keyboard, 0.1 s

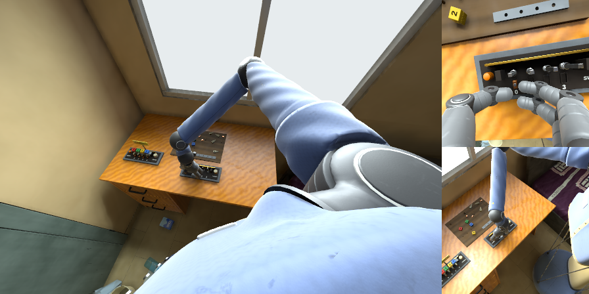R -187 872 447, -4 98 17, 92 11 -37, 8, tips 0 -16 159, 15 15 161, -15 14 160. Base. Head -30 53. Camera 1666, 0 80 60, 100 0 0

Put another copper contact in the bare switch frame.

> r7 x1
